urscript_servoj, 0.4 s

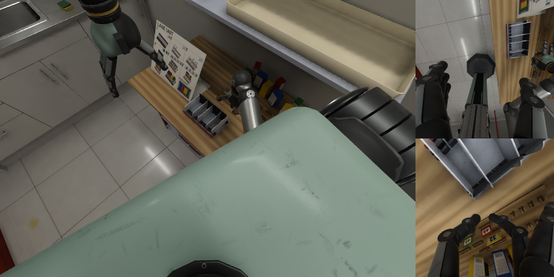R joints 2 0 26 104 -13 -99 6, 454 -404 115, 8 -6 -99, 94 -33 10, 14, tips 0 -17 145, 23 102 130, 0 15 147, -23 103 129. L joints 130 3 -110 92 -71 39 -91, 484 -39 503, 0 0 -100, 0 -100 0, 126, tips 0 76 145, 23 -74 147, 0 -74 147, -23 -74 147. Torso joints 917. Base. Head -31 66. Camera 106 -32 820, 35 -21 -91, -52 -86 0
servoj([0.0280, -0.0052, 0.4570, 1.8094, -0.2295, -1.7310, 0.1055]) # right
rq_move(227) # right
set_thumb([0.000, -0.017, 0.145]) # right
set_index([0.023, 0.102, 0.130]) # right
set_middle([0.000, 0.015, 0.147]) # right
set_ring([-0.023, 0.103, 0.129]) # right
servoj([2.2741, 0.0514, -1.9196, 1.6108, -1.2344, 0.6890, -1.5888]) # left
rq_move(0) # left
set_thumb([0.000, 0.076, 0.145]) # left
set_index([0.023, -0.074, 0.147]) # left
set_middle([0.000, -0.074, 0.147]) # left
set_ring([-0.023, -0.074, 0.147]) # left
set_torso([0.917])
set_base([0.000, 0.000, 0.0000])
set_head([-0.5426, 1.1511])

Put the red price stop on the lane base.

servoj([0.1170, -0.0606, 0.6850, 1.7380, -0.4710, -1.7406, -0.4393]) # right
set_middle([0.000, 0.015, 0.146]) # right
set_ring([-0.023, 0.102, 0.130]) # right
set_base([0.000, 0.000, 0.0002])
